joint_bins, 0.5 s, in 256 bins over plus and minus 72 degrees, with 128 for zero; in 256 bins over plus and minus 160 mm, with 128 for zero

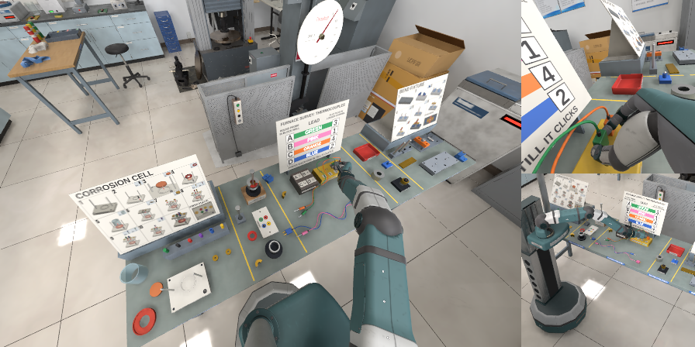R joints -46 80 55 -14 64, 607 612 70, 0 77 -63, 100 0 0, 9, tips 16 29 124, 15 63 125, 7 45 62. Torso joints 707. Base. Head 65 55. Camera -30 238 849, 24 52 -82, 91 -42 0

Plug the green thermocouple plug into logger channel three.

128 132 124 128 128 0 129 140 122 131 118 123 128 128 128 128 128 128 128 128 128
